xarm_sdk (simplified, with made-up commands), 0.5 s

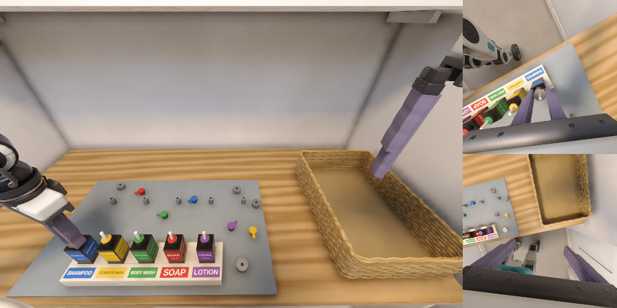R 405 -173 392, 0 0 -100, 0 -100 0, 128. L 229 466 137, 0 0 -100, 0 100 0, 31. Base. Head 20 37. Camera 151 29 562, 75 27 -60, 34 -94 0
right.set_servo_cartesian([404.8, -173.2, 392.5, -179.9, -0.1, 0.0])
right.set_gripper_position(850)
left.set_servo_cartesian([228.5, 465.6, 136.6, 179.8, -0.2, -179.7])
left.set_gripper_position(203)
base.move(0.0, 0.0, 0.0)
head.move(20.0, 37.2)

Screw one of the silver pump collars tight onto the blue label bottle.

right.set_servo_cartesian([404.9, -173.0, 392.5, -179.9, -0.1, 0.0])
left.set_servo_cartesian([229.5, 465.9, 135.3, 179.8, -0.3, -157.9])
left.set_gripper_position(281)
